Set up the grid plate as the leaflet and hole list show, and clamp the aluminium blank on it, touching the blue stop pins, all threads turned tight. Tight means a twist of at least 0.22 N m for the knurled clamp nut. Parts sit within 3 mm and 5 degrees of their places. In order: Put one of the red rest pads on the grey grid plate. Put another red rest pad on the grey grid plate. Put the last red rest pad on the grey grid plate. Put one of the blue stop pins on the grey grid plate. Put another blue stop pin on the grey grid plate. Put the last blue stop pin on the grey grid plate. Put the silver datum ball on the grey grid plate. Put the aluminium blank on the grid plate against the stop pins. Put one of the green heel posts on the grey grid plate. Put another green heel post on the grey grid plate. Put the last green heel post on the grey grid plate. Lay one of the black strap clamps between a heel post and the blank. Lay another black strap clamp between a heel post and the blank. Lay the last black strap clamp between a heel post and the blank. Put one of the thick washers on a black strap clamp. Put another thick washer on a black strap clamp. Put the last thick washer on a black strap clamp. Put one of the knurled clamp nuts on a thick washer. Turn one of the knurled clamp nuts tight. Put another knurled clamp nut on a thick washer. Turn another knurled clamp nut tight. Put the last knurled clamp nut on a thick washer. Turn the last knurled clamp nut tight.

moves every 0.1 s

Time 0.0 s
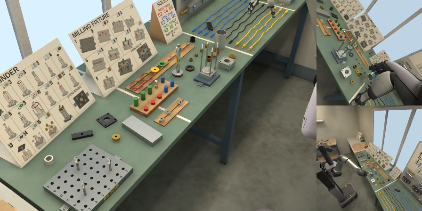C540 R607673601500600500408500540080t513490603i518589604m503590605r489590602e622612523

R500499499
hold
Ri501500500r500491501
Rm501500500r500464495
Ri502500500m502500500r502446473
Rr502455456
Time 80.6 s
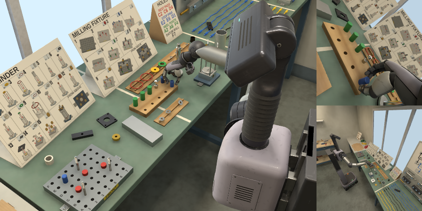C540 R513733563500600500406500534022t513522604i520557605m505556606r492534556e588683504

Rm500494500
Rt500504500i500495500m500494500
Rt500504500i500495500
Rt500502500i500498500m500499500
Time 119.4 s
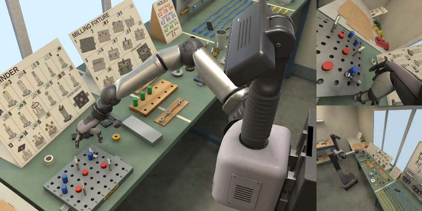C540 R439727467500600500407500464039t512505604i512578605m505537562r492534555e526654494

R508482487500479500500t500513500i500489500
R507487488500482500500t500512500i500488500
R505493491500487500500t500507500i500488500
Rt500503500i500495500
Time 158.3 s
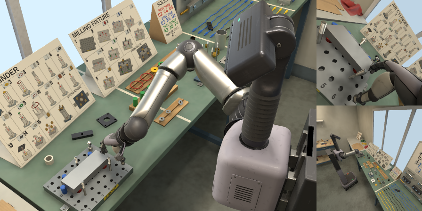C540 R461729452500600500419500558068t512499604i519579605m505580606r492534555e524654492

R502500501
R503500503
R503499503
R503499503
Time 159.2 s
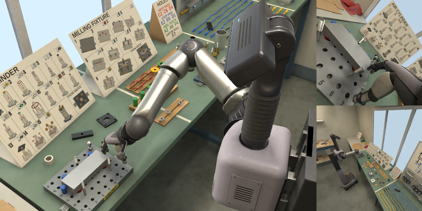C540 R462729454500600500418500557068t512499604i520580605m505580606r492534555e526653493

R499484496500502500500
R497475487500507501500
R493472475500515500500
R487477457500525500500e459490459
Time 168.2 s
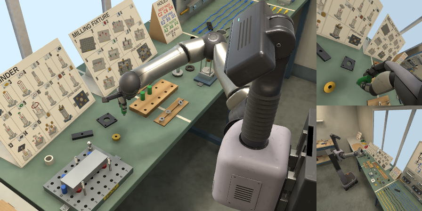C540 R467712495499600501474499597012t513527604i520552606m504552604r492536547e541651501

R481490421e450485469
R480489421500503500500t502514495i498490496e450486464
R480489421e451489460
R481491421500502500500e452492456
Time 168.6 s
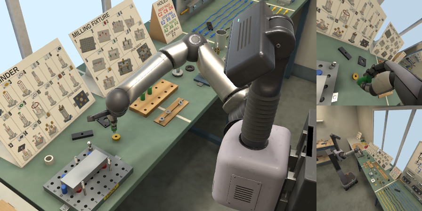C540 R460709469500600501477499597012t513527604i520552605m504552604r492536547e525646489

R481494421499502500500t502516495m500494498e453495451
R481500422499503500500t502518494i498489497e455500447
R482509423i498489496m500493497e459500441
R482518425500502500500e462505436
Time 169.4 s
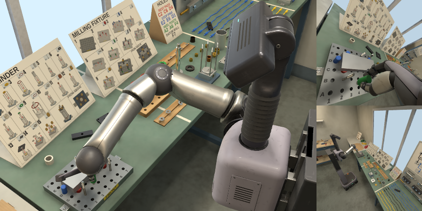C540 R449719421501600500483500598012t513527604i520552605m505552604r492536547e499651452

R496525480
R499517492
hold
hold
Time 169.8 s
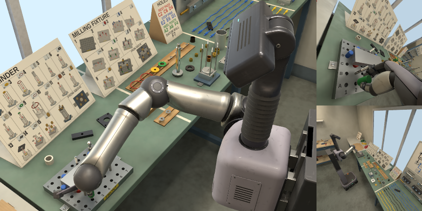C540 R448726416500600500483500599012t513527604i520552605m505552604r492536547e497656446

Rt502513496m499496499
R501499499
hold
Rt502512496i499492497
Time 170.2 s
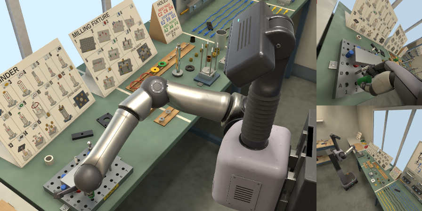C540 R448726416500600500483500599012t513527604i520552605m505552605r492536547e497656446

hold
Rt502511497i499492498m501497499
Rt502512496
Rm500496498
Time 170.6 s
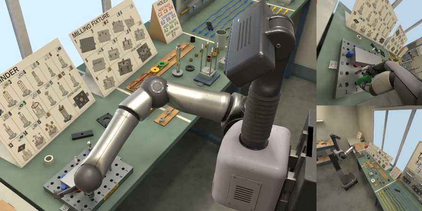C540 R448726416500600500483500599012t513527604i521552606m505552605r492536547e497656446

hold
Rt501510497i498493497m500497498
Rt501509498m500497499
R501500500
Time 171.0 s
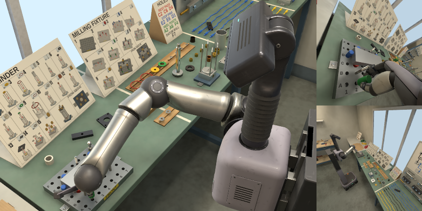C540 R448726416500600500483500599012t513527604i520552605m505552604r492536547e497656446

R501501500t502512496i498491497m500496498
Rt502514495m500495498
R501502500m500496498
R501503500
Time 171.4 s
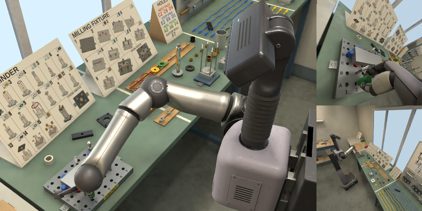C540 R448726416500600500483500599012t513527604i520552605m505552604r492536547e497656446

R501505500t502515495i499490497m500495498
R501506500t502516495m500494498
R501505499
R501504499
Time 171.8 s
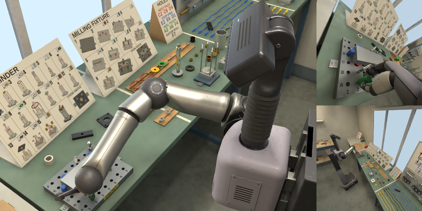C540 R448729416500600500483500599012t513527604i521552606m505552605r492536547e497657446

Rt502514495
Rt502512496i498492497m500495498
Rt502510497m500496499
Ri498493498
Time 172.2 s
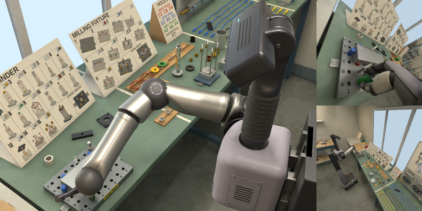C540 R448729416500600500483500599012t513527604i521551605m505552605r492536547e497657446

Rt502510497m500497499
hold
Rt502509498
Rt501508498
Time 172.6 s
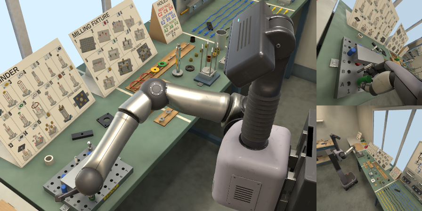C540 R448729416500600500483500599013t513527604i520552606m505552605r492536547e497657446

Ri499494498
Rt501508498m500498499
Rt501507498
Ri499495498
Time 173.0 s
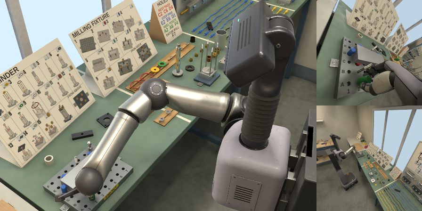C540 R448729416500600500483500599013t513526605i521551606m505552605r492536547e497657446

R501500500r500500501
R501502500t502508497
R501504500t502511497i498493498m500497499
R500505500499500500500t502513496i498492498m500496498
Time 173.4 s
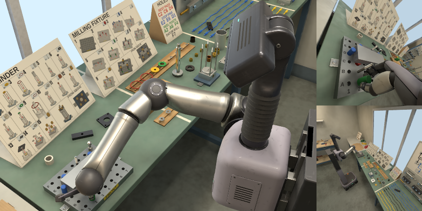C540 R448730416500600500483500599013t513526604i521552605m505552605r492536548e497657446

R500504499t501506498i499496499m500498499
Rt500499500i501500500m500500501
Rt500498500i500501499m500502500
Rt500497500i500503500m500503500
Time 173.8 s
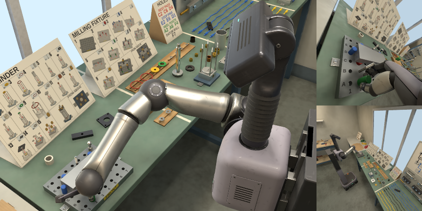C540 R448731416500600499483501599015t513525604i521552606m505553605r492536548e497658446

Rt500496500i500504500m500504500
Rt500494500i500507500m500506500r500499502
Rr500499504
Ri499504500r500499504
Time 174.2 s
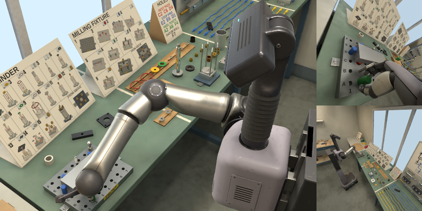C540 R448731416500600499483501599027t513519604i521559605m505559605r492535550e497658446

Rr500499505
Rr500499504
hold
hold
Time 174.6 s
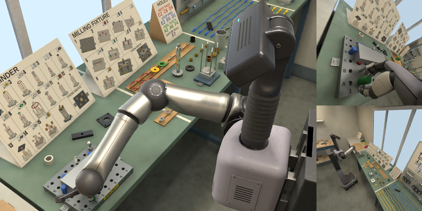C540 R448731416500600499483501599029t513518604i520560605m505560605r492534555e497658446

Rr500500501
R501498500
R501492500
R501484501e502493504
R502472506e504487509
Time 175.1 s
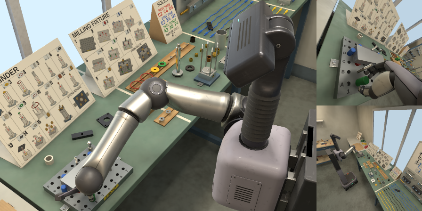C540 R448728416500600499483501599029t513518604i520560605m505560605r492534555e497657447

R505462514e508480517
R510460530e514474531
R515464545e520473542
R519471560e527476553
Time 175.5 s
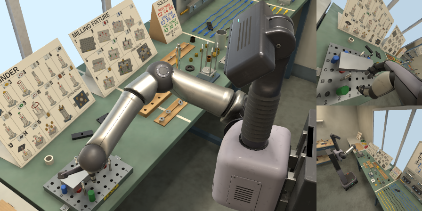C540 R451716427500600499483501599029t513518604i520560605m505560605r492534555e501649456

R521477568e533480557
R522484572e537486557
R523490574e540491555
R523497574e542497552
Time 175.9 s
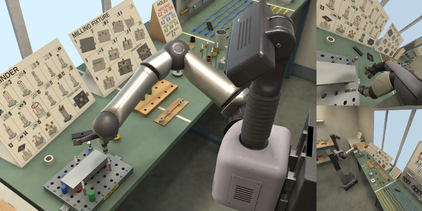C540 R457711451499600499483501599029t513518604i520560605m505560605r492534555e512644475

R523502575e544501548
R523505574e546505544
R523506574e547509540
R523506574e548512536
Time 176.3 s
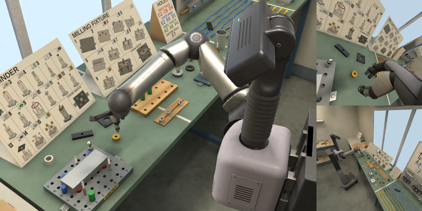C540 R464713476500600499483501599029t513518604i520560605m505560605r492534555e528645491

R523507574e548514532
R523507575e547515527
R523507574e546517523
R522507574501500500500e544518519
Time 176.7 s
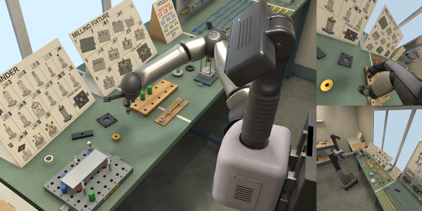C540 R472715502500600499483501599029t513518604i520560605m505560605r492534555e544649501

R523507574e541520516
R523507575
R523508574
R520511567
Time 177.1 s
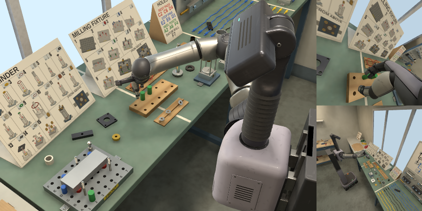C540 R479718527500600499483501599029t513518604i520560605m505560605r492534555e556656506

R517514557
R512516539
R507514523
R504509510
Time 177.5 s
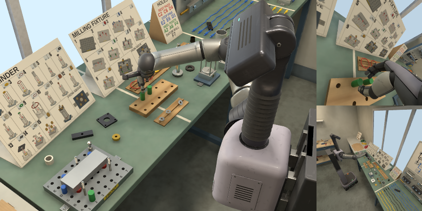C540 R482723541500600499483501599029t513518604i520560605m505560605r492534555e560659507

hold
hold
hold
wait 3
R500504499
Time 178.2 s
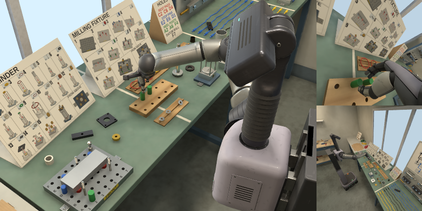C540 R483724541500600500483500599029t513518604i520560605m505560605r492534555e560659507

R500509498
R500517498
R500521498
R500520498
